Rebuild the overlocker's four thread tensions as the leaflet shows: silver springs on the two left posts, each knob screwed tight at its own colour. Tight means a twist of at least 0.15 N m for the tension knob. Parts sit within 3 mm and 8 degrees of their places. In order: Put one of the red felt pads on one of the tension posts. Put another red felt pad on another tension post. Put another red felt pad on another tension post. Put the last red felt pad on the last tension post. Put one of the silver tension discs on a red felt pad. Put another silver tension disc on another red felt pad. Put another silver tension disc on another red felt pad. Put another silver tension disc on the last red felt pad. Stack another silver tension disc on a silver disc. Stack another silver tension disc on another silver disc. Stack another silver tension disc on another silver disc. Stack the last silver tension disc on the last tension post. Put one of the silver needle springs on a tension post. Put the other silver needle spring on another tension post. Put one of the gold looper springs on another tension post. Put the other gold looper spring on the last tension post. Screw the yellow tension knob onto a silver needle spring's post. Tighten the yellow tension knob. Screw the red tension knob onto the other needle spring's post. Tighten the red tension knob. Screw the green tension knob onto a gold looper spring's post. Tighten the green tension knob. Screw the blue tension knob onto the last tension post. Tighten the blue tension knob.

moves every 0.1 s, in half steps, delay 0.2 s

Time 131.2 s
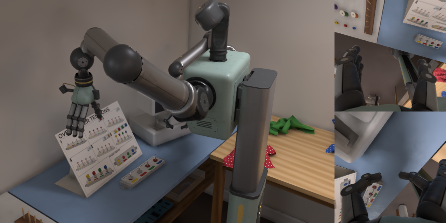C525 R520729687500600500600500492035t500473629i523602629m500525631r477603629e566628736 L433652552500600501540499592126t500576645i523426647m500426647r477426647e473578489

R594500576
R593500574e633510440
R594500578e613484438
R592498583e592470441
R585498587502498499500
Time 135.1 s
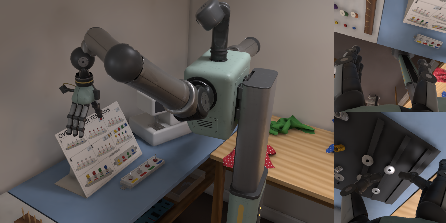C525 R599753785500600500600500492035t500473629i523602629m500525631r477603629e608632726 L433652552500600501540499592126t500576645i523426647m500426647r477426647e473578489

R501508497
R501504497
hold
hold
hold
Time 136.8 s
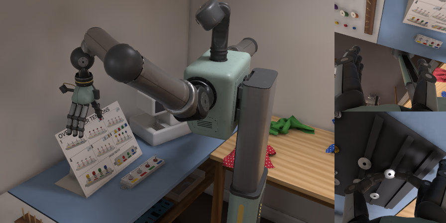C525 R599757785500600500600500492019t500479630i523602630m500516631r477603629e606633727 L433652552500600501540499592126t500576645i523426647m500426647r477426647e473578489

R501482497i500494505m500495498r500494505
R501464497i500493505r500494505
R493442485i500493504r500495504
R482422464i500493504r500497502e555466466
R464420439i500494504e563462461
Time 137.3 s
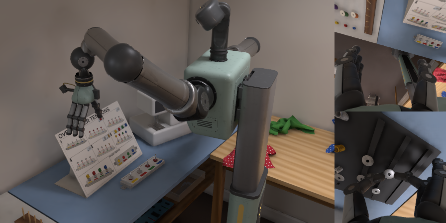C525 R599751785500600500600500492018t500480629i523592637m500515630r477594637e609632726 L433652552500600501540500592126t500576645i523426647m500426647r477426647e473578489

R448440414e558474459
R435458400500502500500i500496503e546488462
R432466397i500496502e538492468
R433468394
R433470394
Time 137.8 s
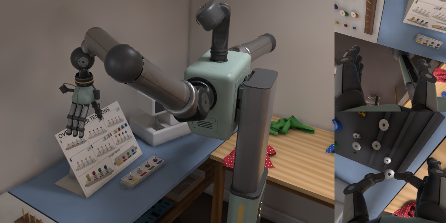C525 R586735764500600501600500492018t500480629i523585642m500515630r477588641e625625715 L433653552500600501540499592126t500576645i523426647m500426647r477426647e473578489

R433478390
R432486392e499508503
R430492393
R426496395
R423500397
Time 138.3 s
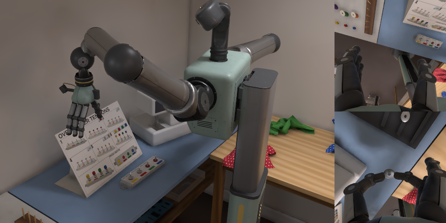C525 R567729736500600501600500491018t500479629i523582643m500515630r477588641e629624712 L433652552500600501540500592126t500576645i523426647m500426647r477426647e473578490

R413500405
R408498412
R404498414498502501500
R405500416
R405498416498500501500
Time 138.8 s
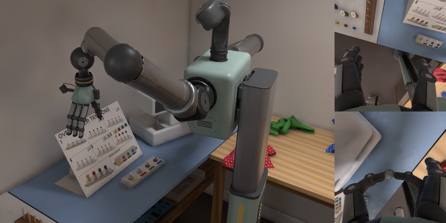C525 R544729710500600501600500492018t500479629i523582643m500515630r477588641e612628724 L433653552500600501540500592126t500576645i523426647m500426647r477426647e473578490

R408498412e343528536
R412498406e326518519
R416498402e316500501
R423498397e312476482
R425498398e315458460
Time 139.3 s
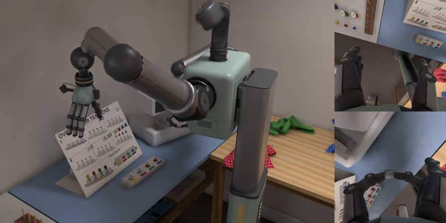C525 R519729685500600500600500491018t500479629i523582643m500515630r477588641e571636736 L433652552500600501540500592126t500576645i523426647m500426647r477426647e473578489

R425500396e325458438 Le497498503
R426506395e339472421
R429516400e368498417
R433524405498500501500e396518420
R438532412e415528422
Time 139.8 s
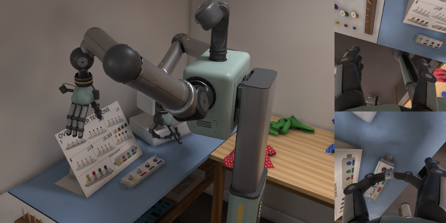C525 R497730658500600501600500491018t500480629i523582643m500515630r477588641e522628722 L433653551500600501540499592126t500576645i523426647m500426647r477426647e473578489

R450534428
R464536448
R479534468
R492528486
R501518497
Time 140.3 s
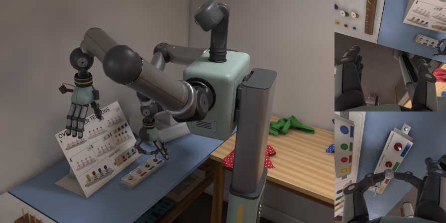C525 R483740638500600500600500491018t500480629i523582643m500515630r477588641e500635702 L433653551500600501540499592126t500576645i523426647m500426647r477426647e473578489

R503508501
hold
hold
hold
R503498501500502500500
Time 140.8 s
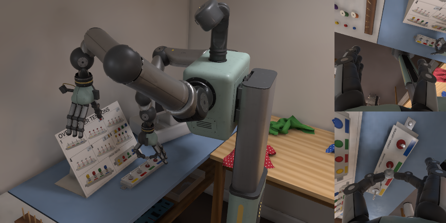C525 R482743637500600500600500491018t500480629i523582643m500515630r477588641e498638700 L433653551500600501540499592126t500576645i523426647m500426647r477426647e473578489

hold
hold
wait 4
R503500503
hold
hold
